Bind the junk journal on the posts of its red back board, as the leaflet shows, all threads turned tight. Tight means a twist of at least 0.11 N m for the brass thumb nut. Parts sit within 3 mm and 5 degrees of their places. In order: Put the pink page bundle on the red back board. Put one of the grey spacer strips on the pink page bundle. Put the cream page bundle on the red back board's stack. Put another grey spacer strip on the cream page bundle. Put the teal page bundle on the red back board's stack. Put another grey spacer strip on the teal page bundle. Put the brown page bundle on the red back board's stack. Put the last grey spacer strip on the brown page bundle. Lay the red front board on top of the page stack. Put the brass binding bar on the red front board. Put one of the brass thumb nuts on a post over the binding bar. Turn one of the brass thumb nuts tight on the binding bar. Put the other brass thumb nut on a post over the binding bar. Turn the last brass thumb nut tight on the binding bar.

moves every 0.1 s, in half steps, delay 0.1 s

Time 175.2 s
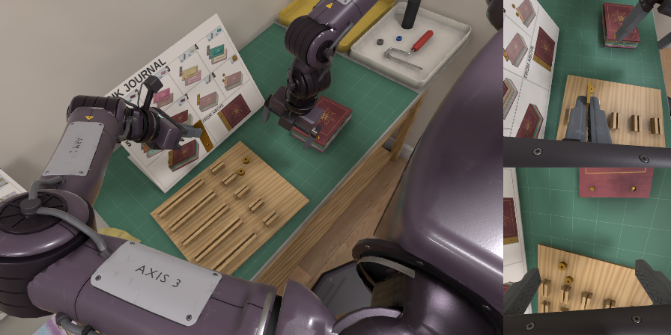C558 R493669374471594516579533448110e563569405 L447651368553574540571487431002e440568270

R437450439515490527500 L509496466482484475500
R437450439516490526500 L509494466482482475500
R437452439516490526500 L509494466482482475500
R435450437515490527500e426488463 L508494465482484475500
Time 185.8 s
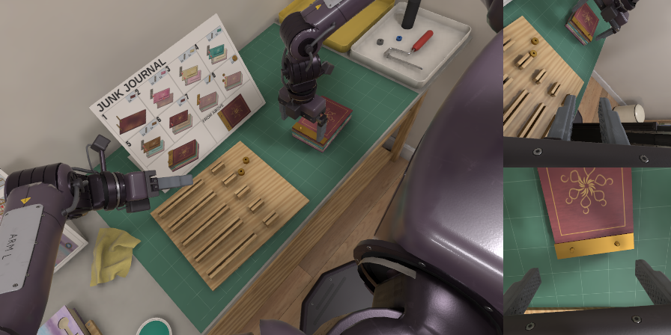C558 R504685390500600499569500428109e563577405 L446644333573557538568433470026e436570242

R410498469500528500460
R413498469500528500460
R413498472501528501461
R416500472501526501500
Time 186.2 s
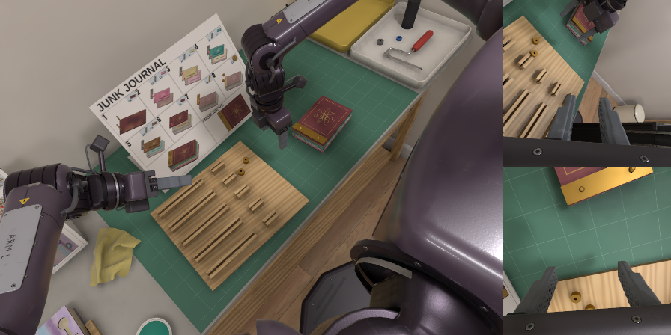C558 R484685384500600499552499415062e546581397 L445644333573557538568433470026e436570242

R426506474501524501500
R440516480500518500500
R464530488500510500500
R487538495501506501500
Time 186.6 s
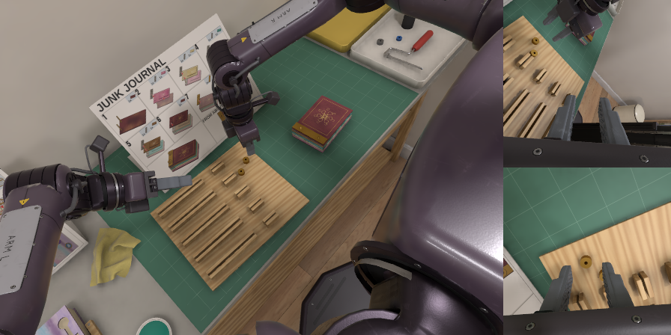C558 R468688379500600499538499407034e533586388 L445644332573557538568433470026e436570242

R501534499
R504522502
R503510500
hold
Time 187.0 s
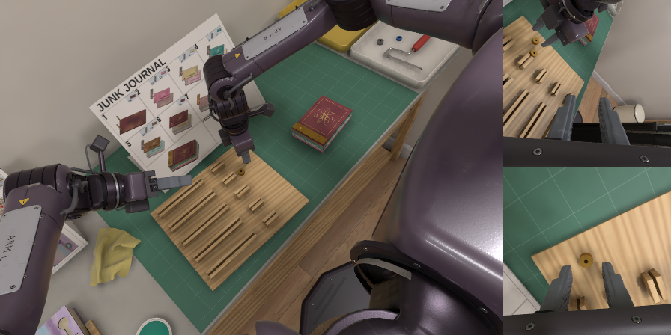C558 R467695378500600500536500407034e532589386 L445644333573557538568433470026e436570242

R503500500
hold
hold
R504502502
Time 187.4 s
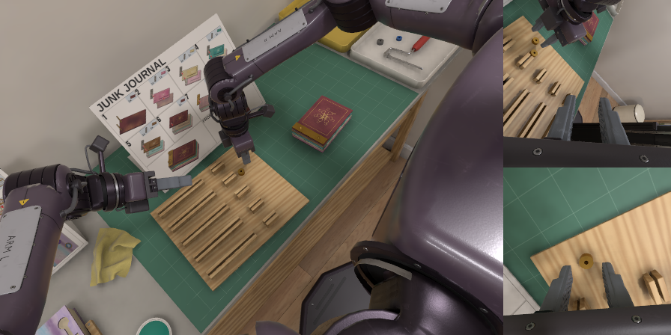C558 R467695378500600500536500407034e532590386 L445644332573557538568433470026e436570242

R506508503
R506516503
R504522502499498501500
R504522499
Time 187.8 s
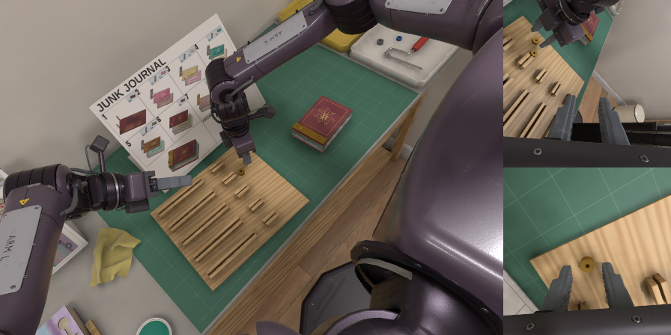C558 R467697379500600500536500407034e532591385 L445644332573557538568433470026e436570242

R506518500
R503512500
R503506500
R503502500
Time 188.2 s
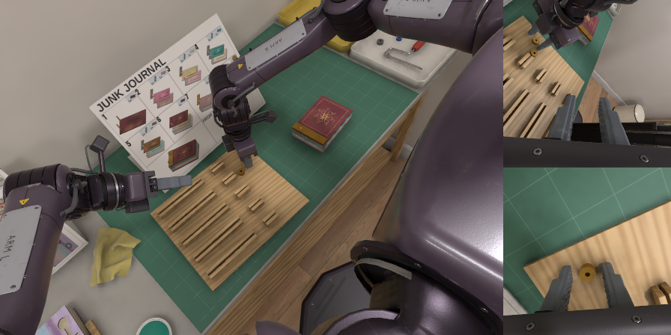C558 R467702379500600499537499407034e531593384 L445644333573557538568433470026e436570242

hold
hold
R504498499500500500466
hold
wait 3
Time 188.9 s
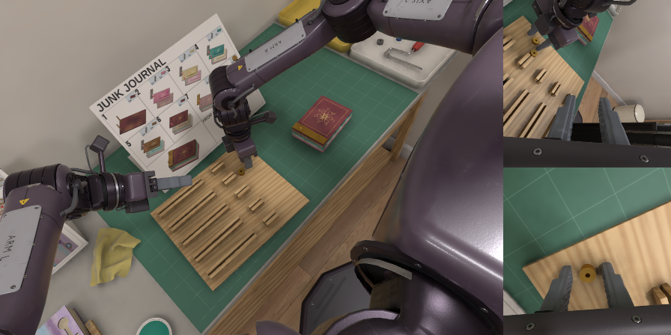C558 R467702379500600499537499407031e531594384 L445644333573557538568433470026e436570242

hold
hold
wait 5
R506498500
hold
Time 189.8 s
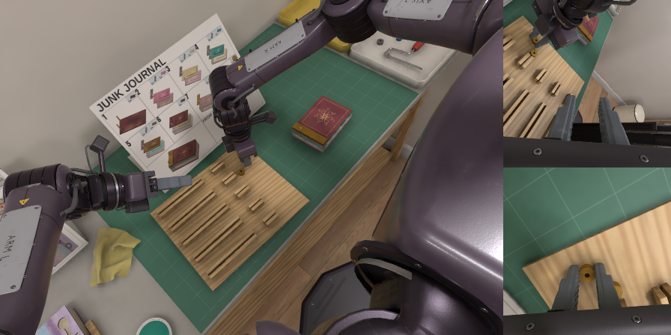C558 R467702379500600499537499407018e531594384 L445644332573557538568433470026e436570242

hold
hold
R503486500
R503472500
R504452502
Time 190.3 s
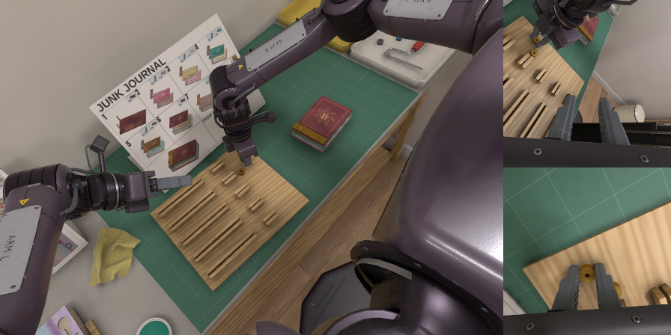C558 R467700379500600499537500407018e532592385 L445644333573557538568433470026e436570242

R506436500
R510430502500498500500
R520438503500492500500e514456520
R535458505500482500500e523466525
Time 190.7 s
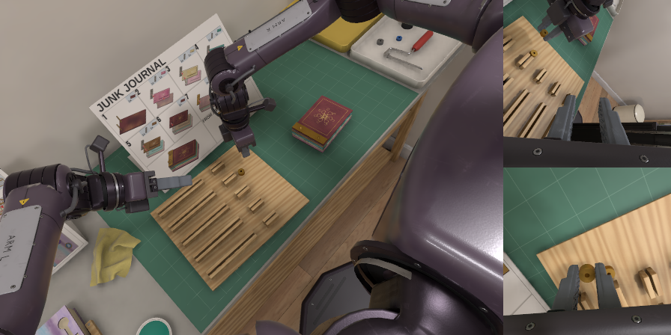C558 R468687379499600500538500408018e536583391 L445644333573557538568433470026e436570242

R552478508500474500500e536476529
R562492510499468499500e545484529
R566496512499466499500
R569500512500464500500
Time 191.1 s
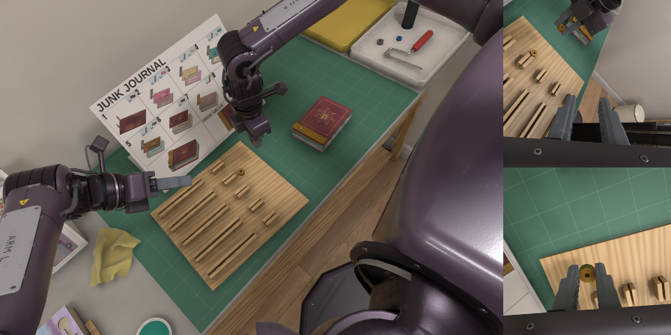C558 R480683381500600499557500418018e546578398 L445644333573557538568433470026e436570242

R569500512500464500500
R569500512500464500500
R566498512500464500500
R569500512500464500500
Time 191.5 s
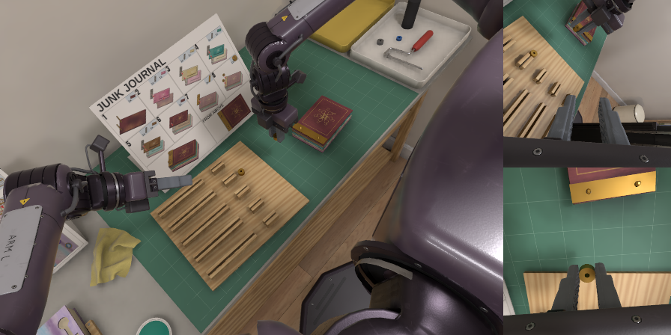C558 R494683384499600499577500437018e558575403 L445644333573557538568433470026e436570242

R569500512500464500500
R569500512500464500500
R566498512500464500500
R562500510500466500500
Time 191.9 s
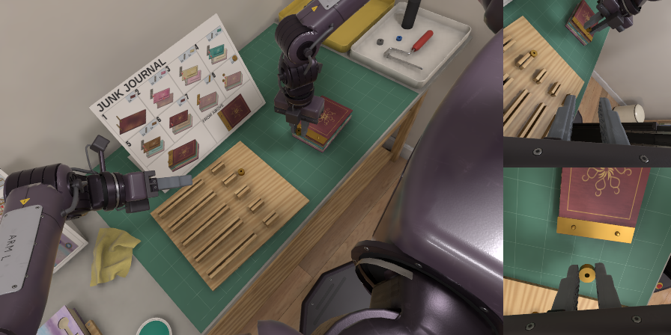C558 R509683387499600499592501461018e571572407 L445644333573557538568433470026e436570242

R554502510501472499500
R539506507500480497500
R521506502500490500500
R508502500500496500500
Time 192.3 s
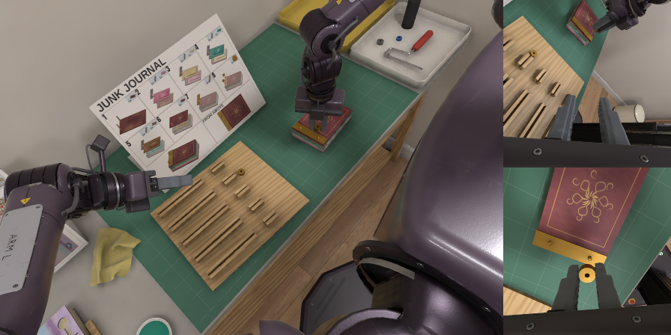C558 R519684389500600499598500479018e578572407 L446644333573557538568433470026e436570242

hold
hold
hold
hold
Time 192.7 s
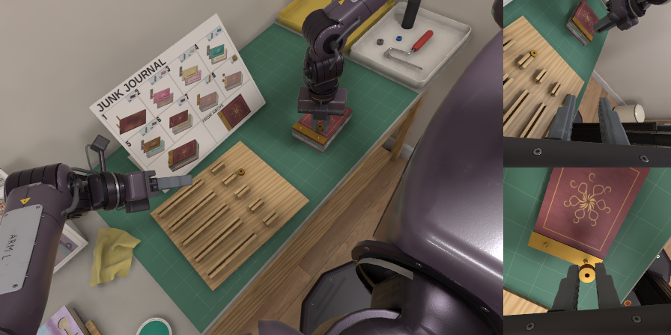C558 R520684389500600499598500480018e578572407 L446644333573557538568433470026e436570242

hold
R500500497
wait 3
R501502499
R501508499
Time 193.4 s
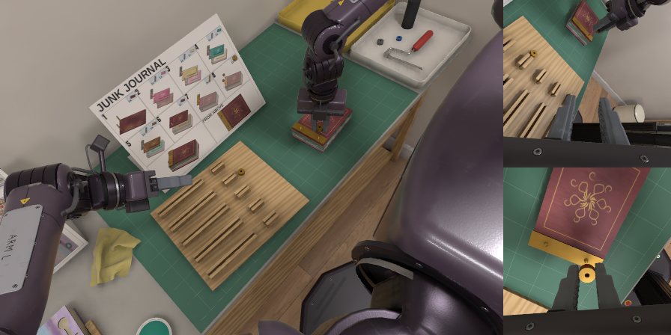C558 R519685388500600499598500480018e577572407 L445644333573557538568433470026e436570242

R500518497
R500524497e480510499
R500522497501500501500e482506498
R500518497
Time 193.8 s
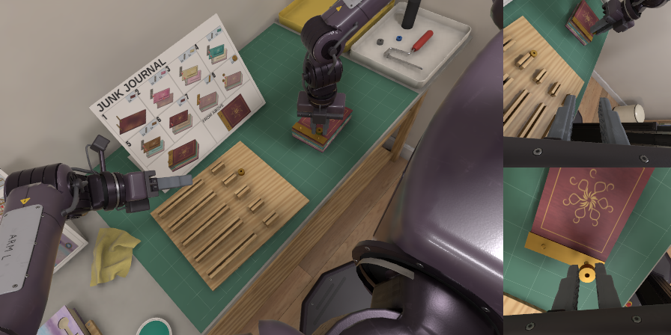C558 R519688388500600499598500480018e575574407 L446644333573557538568433470026e436570242

R501514499
R501508499
R501506499
R501506499
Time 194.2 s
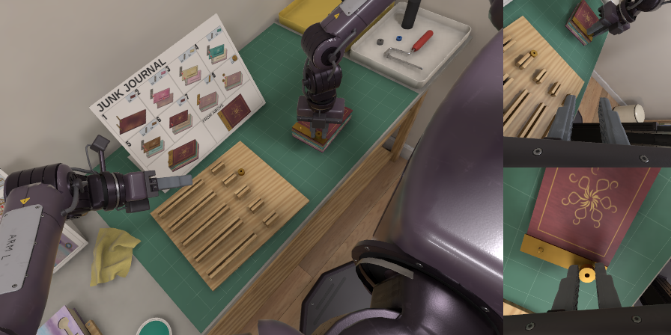C558 R519692388500600500598500480018e574575407 L446644333573557538568433470026e436570242

R501504499
hold
R501500499
hold
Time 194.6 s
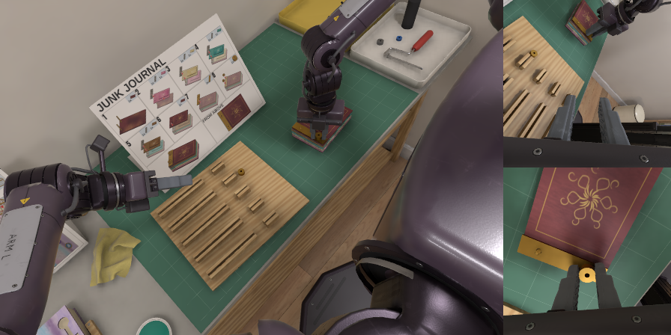C558 R519693388500600500598500480018e573575407 L445644333573557538568433470026e436570242

hold
R501498499499542501500e511518500
R501498499499584501500e523534501
R503498500500600500500
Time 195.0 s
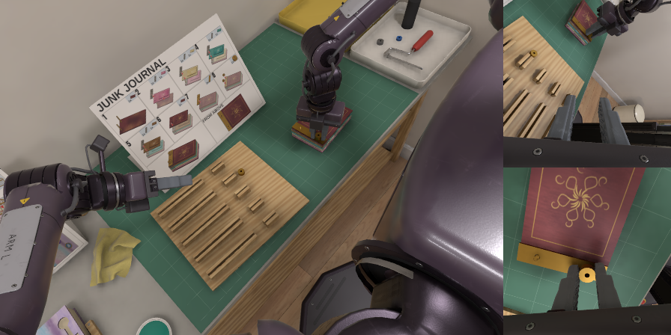C558 R519693388499600500587500450018e576579407 L445644333573557538568433470026e436570242

R503498500500600500500
R501498499500600500500
R501498499500600500500
R501498499499600501500
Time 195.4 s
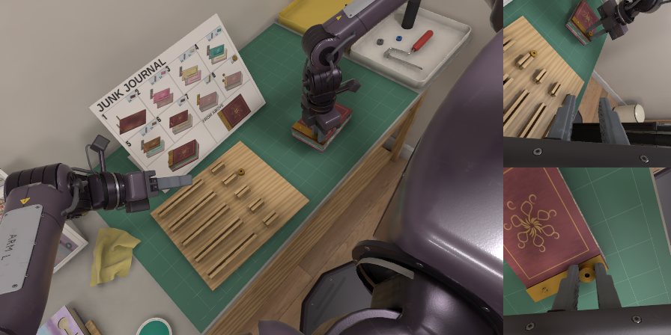C558 R519693388500600500528500404018e579584407 L445644333573557538568433470026e436570242

R501498499499600501500
R503498497499600499500e499510499
R501498499499600499500
R501498499500600500500
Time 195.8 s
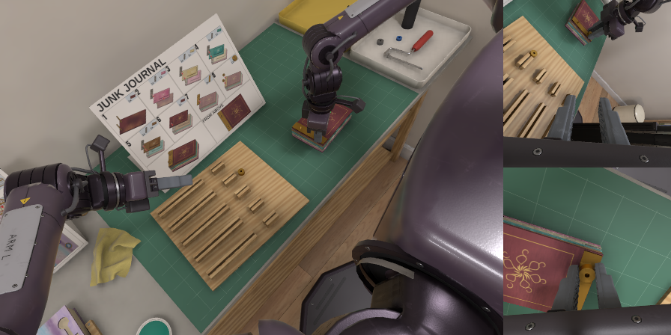C558 R519693388499600500462499408018e581586407 L446644333573557538568433470026e436570242

R501498499500600500500
R501498499500600500500
R501498499500602500500
R501498499499602499500e499508499
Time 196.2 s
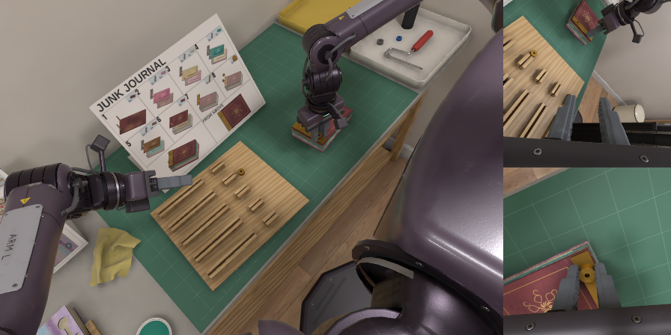C558 R519693388499600500405499469018e583590406 L446644333573557538568433470026e436570242

R501498499499600499500
R501498499500600500500e499506499
R501498499500600500500
R501498499500600500500
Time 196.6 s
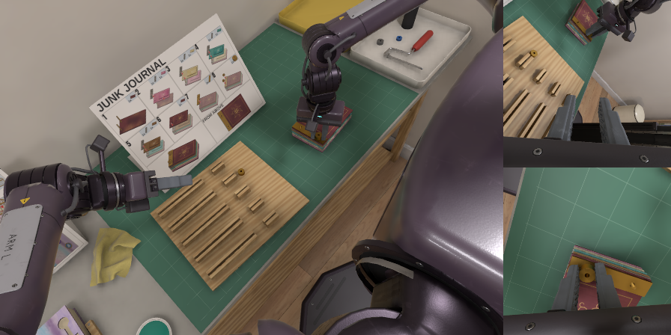C558 R519693388500600500410500544018e584592405 L445644333573557538568433470026e436570242

R501498499500600500500e500512497
R501498499500600500500
R501498499500600500500
R501498499500602500500
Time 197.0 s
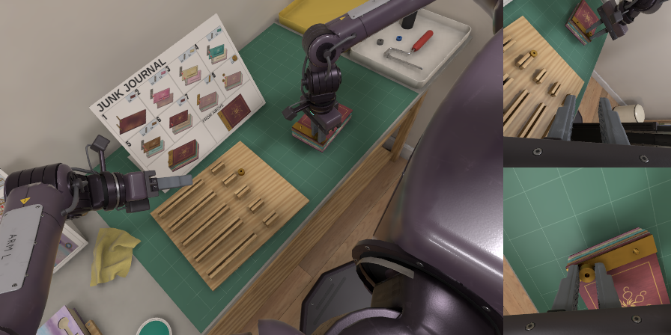C558 R519693388500600500466500594018e585594405 L445644333573557538568433470026e436570242

R501498499499602501500e500508497
R503498497499600501500
R503498497499600499500
R501498499499600499500
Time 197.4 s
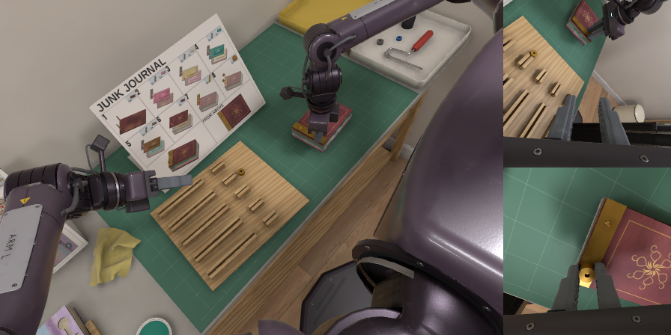C558 R519693388500600500542500591018e586597404 L446644333573557538568433470026e436570242

R500498497500594500510
R501498499500558500509
R501498499499520501500
hold
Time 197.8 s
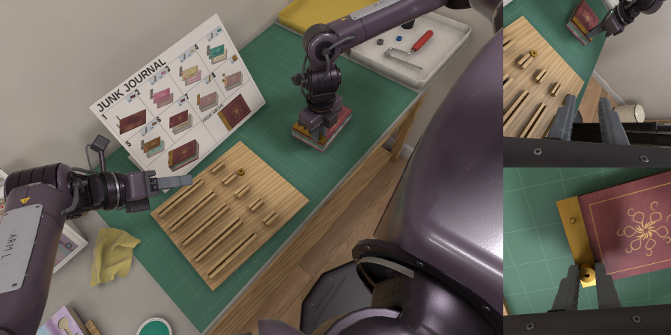C558 R519693388500600500577500563026e587599403 L446644333573557538568433470026e436570242

R501498499
hold
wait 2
R501498499500456500500e490490504
R501498499500412500500
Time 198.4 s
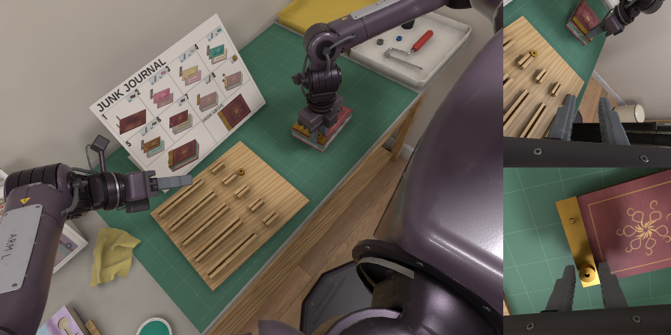C558 R519693388500600499568501573027e587598404 L446644333573557538568433470026e436570242

R501498499501398501500
R503500497501398501500
R501498499501398501500
R501498499500398500500e486486505
